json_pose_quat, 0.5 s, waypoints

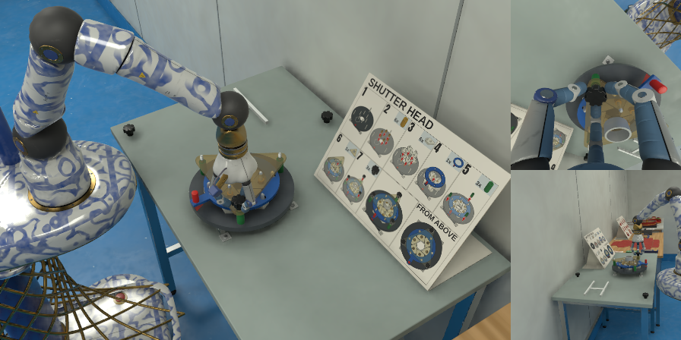R 445 -210 117, 1 0 -100, -32 95 0, 33, tips 0 -24 147, 21 12 146, -22 13 146. Base. Camera 278 -1025 994, 18 70 -69, 96 -29 -4
{"arm": {"position": [0.445, -0.210, 0.117], "rotation": [0.003, -0.163, 0.987, 0.001], "gripper": 0.033, "thumb": [0.000, -0.024, 0.147], "index": [0.021, 0.012, 0.146], "middle": [-0.022, 0.013, 0.146]}, "base": [0.000, 0.000, 0.000]}

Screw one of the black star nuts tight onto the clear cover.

{"arm": {"position": [0.445, -0.211, 0.117], "rotation": [0.003, -0.258, 0.966, 0.001], "gripper": 0.013, "thumb": [0.000, -0.014, 0.143], "index": [0.008, 0.004, 0.142], "middle": [-0.009, 0.006, 0.142]}}
